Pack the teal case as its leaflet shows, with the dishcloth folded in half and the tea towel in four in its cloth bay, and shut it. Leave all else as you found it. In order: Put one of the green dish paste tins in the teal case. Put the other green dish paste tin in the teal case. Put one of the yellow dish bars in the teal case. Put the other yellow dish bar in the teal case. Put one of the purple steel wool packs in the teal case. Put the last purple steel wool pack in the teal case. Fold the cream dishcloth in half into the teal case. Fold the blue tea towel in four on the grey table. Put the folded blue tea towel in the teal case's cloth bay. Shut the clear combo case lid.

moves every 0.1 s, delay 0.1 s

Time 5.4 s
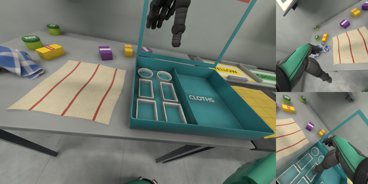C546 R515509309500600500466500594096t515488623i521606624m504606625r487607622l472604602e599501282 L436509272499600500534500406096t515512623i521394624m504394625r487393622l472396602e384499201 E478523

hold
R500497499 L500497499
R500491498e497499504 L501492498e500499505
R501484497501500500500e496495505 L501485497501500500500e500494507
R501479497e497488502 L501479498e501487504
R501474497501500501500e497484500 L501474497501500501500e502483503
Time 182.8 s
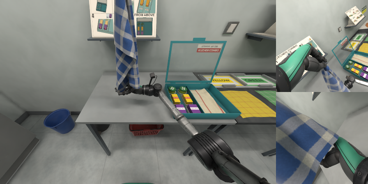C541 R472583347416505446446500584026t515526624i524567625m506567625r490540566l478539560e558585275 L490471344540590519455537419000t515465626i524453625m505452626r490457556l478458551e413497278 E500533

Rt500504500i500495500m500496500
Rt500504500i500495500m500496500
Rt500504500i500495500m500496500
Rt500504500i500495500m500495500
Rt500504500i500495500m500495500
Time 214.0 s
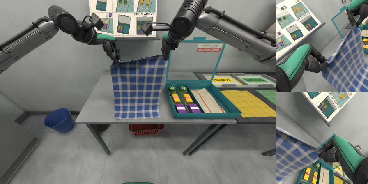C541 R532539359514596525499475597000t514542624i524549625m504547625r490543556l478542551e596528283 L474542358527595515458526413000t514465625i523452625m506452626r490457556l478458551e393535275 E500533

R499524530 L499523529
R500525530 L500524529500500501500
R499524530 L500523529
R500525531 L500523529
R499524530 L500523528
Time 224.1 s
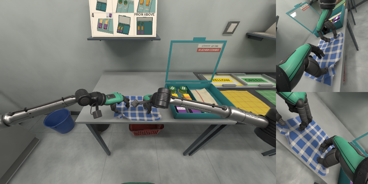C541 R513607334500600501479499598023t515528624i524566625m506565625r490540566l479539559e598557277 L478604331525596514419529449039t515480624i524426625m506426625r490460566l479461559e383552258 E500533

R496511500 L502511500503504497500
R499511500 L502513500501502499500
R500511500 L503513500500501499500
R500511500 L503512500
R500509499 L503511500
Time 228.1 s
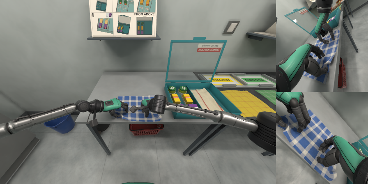C541 R511616334500600501478499598022t515528625i524566625m506565625r490540566l479540560e595561277 L475614330530594516418534455037t515479624i524426625m506426625r490460566l479461559e382555255 E500533

L489500498t500502500
R500500500 L490495499t500503500
R500498500 L493487500
R500488500 L498479500
R500476500 L500474500t500499500
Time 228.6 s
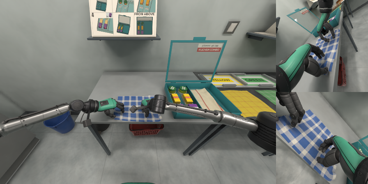C541 R511615334500600501478500598023t515528625i524566625m506565625r490540566l479540560e595561277 L469611329530594516418534455039t515480624i524426625m506426625r490460566l479461559e380554252 E500533

R501471500t500501500 L500474500t500499500
R500474500 L500478499
R500484500 L500486500
R500492500 L500494500
hold
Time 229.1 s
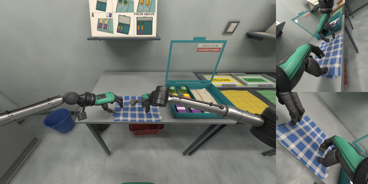C541 R511604334500600501478499598022t515528625i524566625m506565625r490540566l479540560e596557278 L469600329530594516418534455039t515480624i524426625m506426625r490460566l479461559e378550251 E500533

hold
Rt500499500i500501500m500501500 L498499513500504503500t500501500i500499500m500499500
Rt500493500i500506500m500507500 L498498527499507505500t500507500i500494500m500493500e514504525
Rt500488500i500512500m500512500 L505497540498510507500t500512500i500488500m500488500e525505540
Rt500484500i500516500m500516500 L515496546498513509500t500516500i500484500m500484500
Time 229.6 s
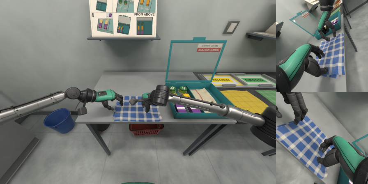C541 R511603334500600501478499598026t515527625i524567625m506567625r490540566l479540560e596557278 L468600335528595514414531459042t515482625i524424625m506424625r490460566l479461559e381551256 E500533

Rt500483500i500517500m500517500 L527496546498515511500t500512500
Rt500484500i500514500m500515500 L536497541498515511500
Ri500509500m500509500 L544498534498514511500
R500500499500499500500 L548499528498513511500
R498499499500495500500 L548500525498513510500
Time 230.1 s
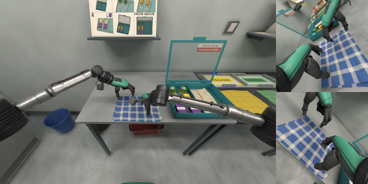C541 R511604334500600501478499598073t515503625i524591625m507591625r490540566l479540560e596557278 L482599356513599504403514482074t515498625i524409625m506409625r490460566l479461559e407552282 E500533

R497499500500491500500 L542502522499511509500
R496498500500486500500 L528508513500507506500
R495497499500482500500 L512512505501503503500
R494496499500480500500e506492498 L501510502
R494497500500480500500e505492499 L499504501
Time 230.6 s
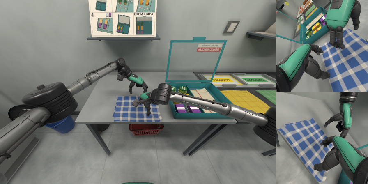C541 R509603334500600500460500592076t515501625i524592625m507592625r490540566l479540560e597556277 L499602365501600500400501498075t515498625i524409625m506408625r490460566l479461559e436548293 E500533

R494497500500480501500e504493500 L500501500500500500500
R495498499500480501500
R495497500500480501500
R494498500500480500500
R494497500500480500500 L499499500
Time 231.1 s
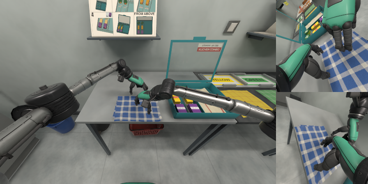C541 R506602333500600500430500571076t515501625i524592625m507592625r490540566l479540560e599552277 L499603365501600500400501498075t515498625i524409625m506408625r490460566l479461559e438549293 E500533

R494497499500480500500
R495497500500481501500
R495498500500481500500
R495498500500480500500
R494498499500480500500
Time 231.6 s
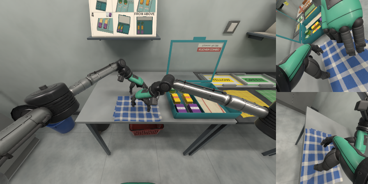C541 R503600333499600500409500542076t515501625i524592625m507592625r490540566l479540560e596552279 L499602365501600500400501498075t515498625i524409625m506408625r490460566l479461559e438549293 E500533

R494498499500480500500
R494498500500480500500
R495498500500481500500
R496500500500484500500
R497506500501489500500
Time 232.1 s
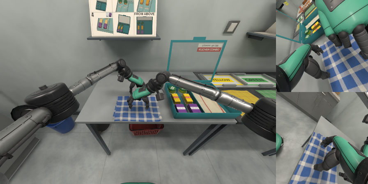C541 R500600333499600500400499507076t515501625i524592625m507592625r490540566l479540560e590553283 L499602365501600500400501498075t515498625i524409625m506408625r490460566l479461559e438549293 E500533

R499511500
R500509499500499500500
R500504499
hold
hold
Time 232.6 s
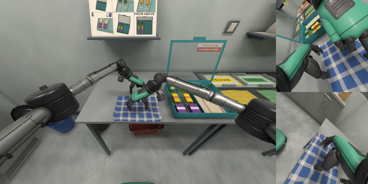C541 R499603333499600500400499497076t515501625i524592625m507592625r490540566l479540560e588555284 L499602365501600500400501498075t515498625i524409625m506408625r490460566l479461559e438549293 E500533

R500509500e500500500 L499510500
R500519500 L499520500500499500500
R500521500 L499522500
R500518500 L500518500
R500515500 L500515500e507502499
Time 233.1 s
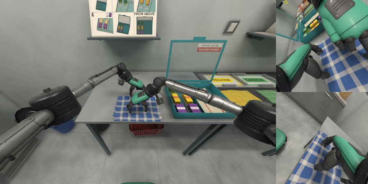C541 R500609333499600500400499498076t515501625i524592625m507592625r490540566l479540560e587557283 L499609365501600500400501497075t515498625i524409625m506408625r490460566l479461559e439551293 E500533

R500513499 L500513500e506501500
R500507499 L500508500
R500504499
hold
hold
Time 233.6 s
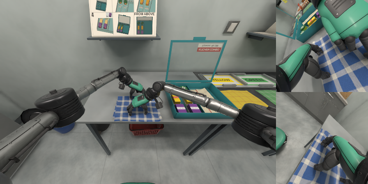C541 R500615333499600500400499498076t515501625i524592625m507592625r490540566l479540560e587559283 L499615365501600500400501497075t515498625i524409625m506408625r490460566l479461559e441553292 E500533

hold
R500501500 L500501499
R500503500 L500503500
R500504500 L500504500
R500503499 L500503499
R500504499t500502500i500498500m500498500 L499503499
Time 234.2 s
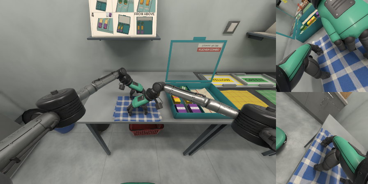C541 R500615333499600500400499498076t515501625i524592625m507592625r490540566l479540560e587560283 L499616365501600500400501497075t515498625i524409625m506408625r490460566l479461559e442553292 E500533

Rt500507500i500496500m500496500r500500498l500500498 L499504500
Rt501511501i500495501m500495500r500500497
Rt501509500i500496500r500500497l501500497
Rt501506500m500497500r500500497
Rt500503500r500500497l500500498 Lt501500500
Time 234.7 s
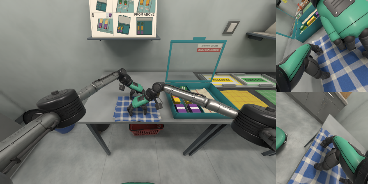C541 R499616333499600500400499498067t515505625i524588626m506587625r490540563l479540557e586560283 L499616365501600501400501497075t515498624i524409625m506408625r490460566l479461559e442553293 E500533

Rt500503500i500498500m500498500l500500498
Rt501508500i500495500m500496500r500501499 Lt500496500i500505500m500505501
Rt501516499i499492500m500493499r499501499l500501499 Lt500495500m500505500
Rt501524498i499488499m500489498r499501498l500501498 L499504500i500505500m500505500
Rt501523497i499488499m500489498r500501498 Lt500495500i500505500m500505500
Rt502519497i500487499m500489499r500501497l500501498 Lt500495500i500505500m500505500
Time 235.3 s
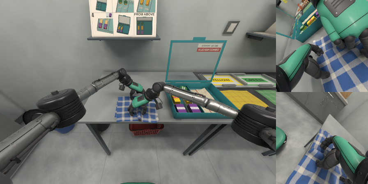C541 R499616333499600500400499498042t515521623i523578625m506577624r490541559l478541554e586560283 L499616365501600501400501497068t515496624i524413625m506412625r490460566l479461559e442553293 E500533

Rt502513497i500488499m500490499l500501498 Lt500495500i500505500m500505500
Rt501510498i500489499m500491499r500501498 Lt500495500i500505500m500505500
Rt500508498i499490499m499492499 Lt500494500i500505500m500505500
R502503501t500506499i499492499m499493500r500501499 Li500505500m500505500
R501504501t500506499i499493499m500494500 Lt500494500i500505500m500505500
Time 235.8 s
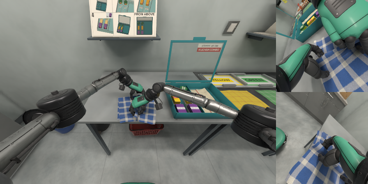C541 R499616333499600500400499498008t517540620i523563624m506563622r490542556l478542551e586560283 L499616365501600501400501497058t515492624i524419625m506419625r490460566l479461559e442553293 E500533

Rt500506498i500494499m500494499 Lt500494500i500505500m500505500
Rt500508498i500493499m500494499 Li500505500m500505500
Ri500493499m500494499 Lt501494500i500505500m500504500
R502505500t501509497i499493498 Li500505500m500504500
R502505500t501511496i499492498m500493498 Lt500495500i500505500m500504500
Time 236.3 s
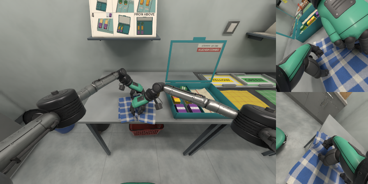C541 R499616333498600500400498498004t516540621i523560624m506558623r490543556l478542551e586560283 L499616365501600501400501497047t515488624i524425625m506426625r490460566l479461559e442553293 E500533

Ri499492498 Lt500495500i500505500m500504500
R502504500 L500505501t500495500i500505500m500504500
Rt501512496i499491498m499493498 Lt500495500i500505500m500504500
Lt500495500i500505500m500505500
Rt501513495i499491497m500493497 L499504500t500494500i500505500m500505500
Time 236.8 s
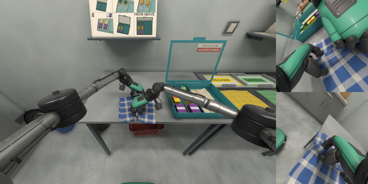C541 R499616333498600500400498498003t516540622i523559625m506556624r490543556l478542551e586560283 L499616365501600501400501497037t515484624i524432625m506432625r490460566l479461559e443553293 E500533

Rt501514495i499490497m500492497 Lt500494500i499506500m500505500
Lt500494500i499506500m500505500
Lt500494500i500506500m500505500
Rt501515494 L499505500t500494500i500506500m500505500
R502504500i498490496 Lt500494500i500506500m500505500
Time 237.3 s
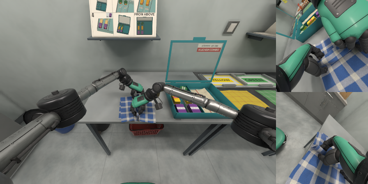C541 R499616333498600500400498498003t517539622i524558625m506556624r490543556l478542551e586560283 L499616365501600501400501497023t515478625i524440626m506440625r490460566l479461559e442553293 E500533

Lt500494500i500506500m500505500
Lt501493500i500507500m500505500
R502505501 L499504500t501493500i500507500m500505500
Lt500492500i500508499m500506500
L499505500t500492499m500506499
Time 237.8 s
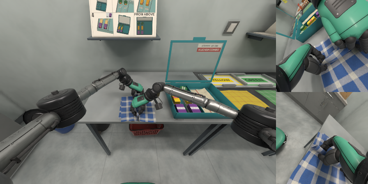C541 R499616333499600500400499497002t516539622i523558625m506556624r490543556l478542551e586560283 L499616365501600501400501497010t515472625i524448626m507446626r490460566l479461559e442553293 E500533

R502504500 Lt500496499m500507499
Lt501488497i498505499m499504498r500500499
Lt502480494i496509497m499507496r500500497l500500497
L500504500t503474491i495512495m498509494
R502505501 Lt503474491r500500497
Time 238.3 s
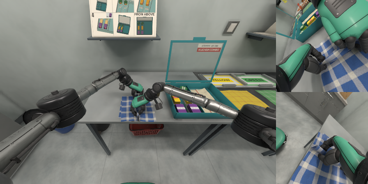C541 R499616333499600500400499498002t516539622i523558625m506556624r490543556l478542551e587560283 L499616365501600501400501497003t514469625i524451625m506451625r490460564l479461558e442553293 E500533

L499504501r500500497l501499498
Ll501499498
Li498512495r500500497l501499498
Ll500500498
R502500500 L499499501r500499497l500500498
R502490500 L499488501l500500498
